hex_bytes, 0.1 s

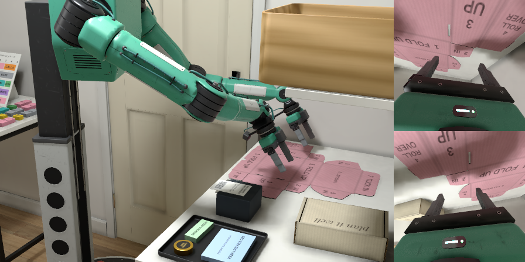R 312 661 1504, 51 83 -21, 45 -5 89, 80. L 451 676 1777, 48 83 -29, 45 5 89, 100. Base. Camera 749, 0 34 94, 100 -1 0

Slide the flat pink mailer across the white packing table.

80B7FD8BE80080080044C7F280C88580080080045D800800800
